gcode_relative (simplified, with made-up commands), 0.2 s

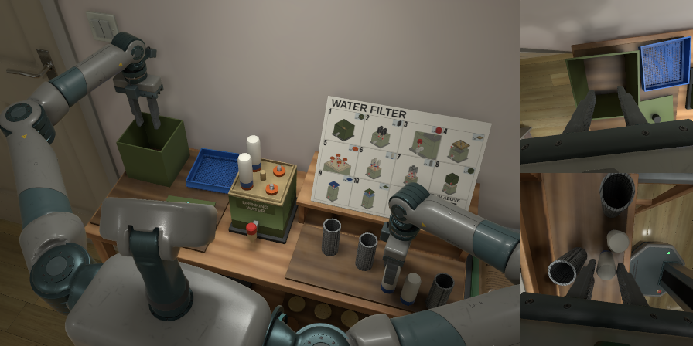R 489 -319 89, -1 0 -100, -100 9 1, 44. L 696 467 198, 0 0 -100, 6 -100 0, 46. Base. Camera -257 -295 1175, 64 27 -72, 35 -94 -4

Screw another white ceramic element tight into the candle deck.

T1 G91 G1 X0.0 Y-0.3 Z-0.2 A0.0 B0.0 C0.0 S6.8
